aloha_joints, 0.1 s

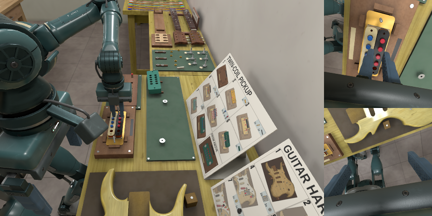R joints 145 48 -112 105 -50 102 -126, 364 -220 1163, 0 0 -100, 0 -100 0, 110. L joints 116 42 -113 126 -78 75 -4, 352 142 937, 1 0 -100, 99 14 1, 17. Torso joints 345. Base. Camera 525 -386 1471, -2 73 -68, 100 7 5
[2.017, 0.739, -1.968, 2.199, -1.362, 1.311, -0.066, 0.16, 2.539, 0.838, -1.950, 1.835, -0.877, 1.776, -2.196, 1.00, 0.345, 0.000, 0.000, 0.000]

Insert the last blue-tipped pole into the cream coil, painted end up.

[2.058, 0.939, -2.015, 2.275, -1.386, 1.359, -0.187, 0.16, 2.540, 0.838, -1.949, 1.834, -0.876, 1.776, -2.196, 1.00, 0.344, 0.000, 0.000, 0.000]
